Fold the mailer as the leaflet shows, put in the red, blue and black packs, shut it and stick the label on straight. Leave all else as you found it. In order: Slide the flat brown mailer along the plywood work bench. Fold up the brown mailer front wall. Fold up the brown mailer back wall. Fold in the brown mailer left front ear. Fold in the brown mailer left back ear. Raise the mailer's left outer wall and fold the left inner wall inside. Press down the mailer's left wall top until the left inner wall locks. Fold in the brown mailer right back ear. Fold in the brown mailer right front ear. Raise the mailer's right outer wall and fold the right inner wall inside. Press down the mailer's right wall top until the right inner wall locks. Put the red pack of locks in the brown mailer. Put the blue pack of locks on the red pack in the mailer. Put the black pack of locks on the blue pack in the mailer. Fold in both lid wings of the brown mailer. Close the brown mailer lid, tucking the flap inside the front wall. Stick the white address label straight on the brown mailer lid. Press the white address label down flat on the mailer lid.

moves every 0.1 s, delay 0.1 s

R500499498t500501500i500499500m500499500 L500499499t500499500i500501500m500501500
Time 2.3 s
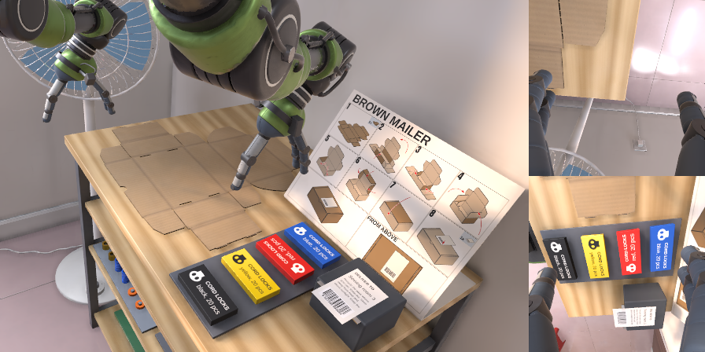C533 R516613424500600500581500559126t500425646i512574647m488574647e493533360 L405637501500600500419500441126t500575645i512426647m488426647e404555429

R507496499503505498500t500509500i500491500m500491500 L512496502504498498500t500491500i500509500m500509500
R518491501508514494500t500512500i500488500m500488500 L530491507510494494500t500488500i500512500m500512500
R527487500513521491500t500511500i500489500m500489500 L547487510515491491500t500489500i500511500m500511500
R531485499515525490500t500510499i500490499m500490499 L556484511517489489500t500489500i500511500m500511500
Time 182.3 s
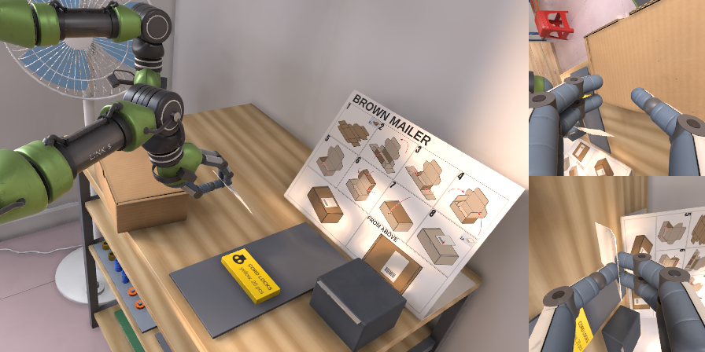C533 R491630439569555547546416530000t500495644i512507646m488507646e421580341 L450628469509569428491572569029t500524645i512477646m488477646e378563444

R418486525502506491500
R420484517504506491500
R425484511506506492500
R433484504507505493500
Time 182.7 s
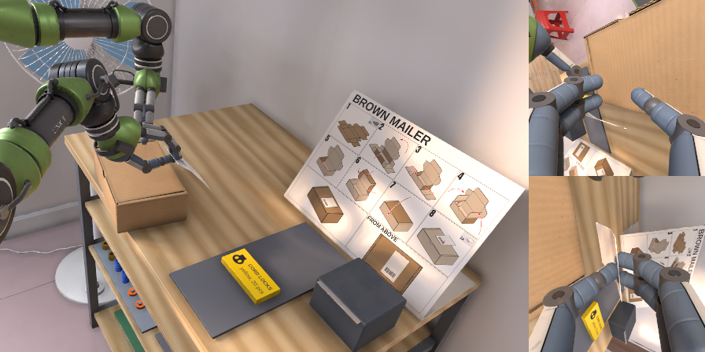C533 R464625448578547542539412526000t500495644i512507646m488507646e426581342 L450628469509569428491572569029t500524645i512477646m488477646e378563444

R443485500507504494500
R463490498506502496500
R481495498
hold
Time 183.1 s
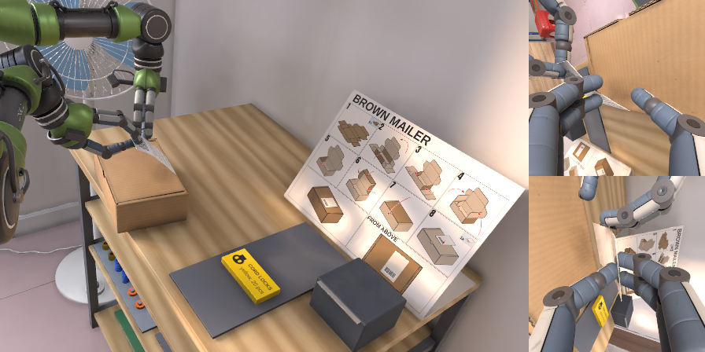C533 R447620449583538542534407517000t500495644i512507646m488507646e428581345 L450628469509569428491572569029t500524645i512477646m488477646e378563444

hold
hold
hold
hold
R501505500499500502500 L502499500
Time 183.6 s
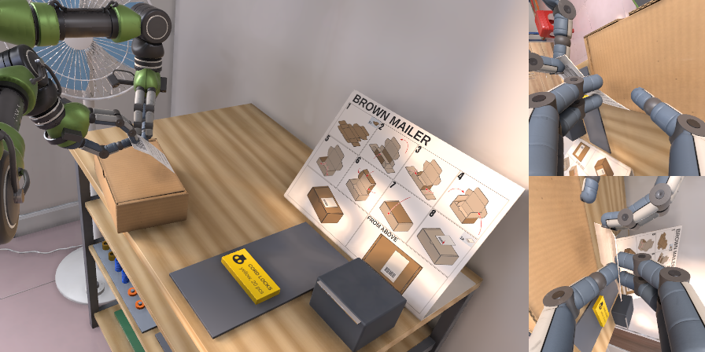C533 R446620449583537542533407517000t500495644i512507646m488507646e428581345 L450628469509569428491572569029t500524645i512477646m488477646e378563444

R501511501498499503500 L505500500
R500515500t500508497 L507500499
R497516498 L508501497
R494516496 L508500495
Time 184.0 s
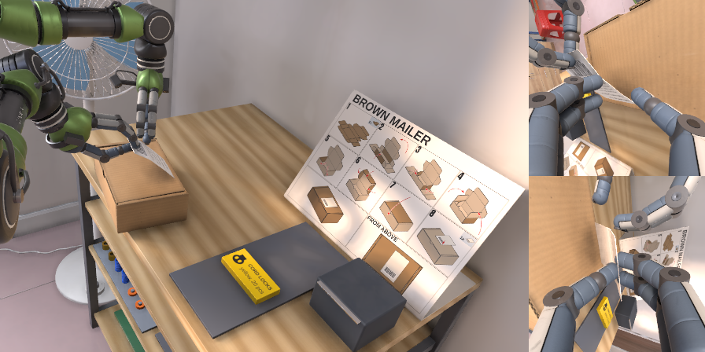C533 R446624450581540542536408518000t500494644i512507646m488507646e428581345 L451628469509569428491572569029t500524645i512477646m488477646e380562445

R491516495 L507500492
R491516494499500501500 L506501490
R491517494 L506502488
R493516496499500502500 L507503485
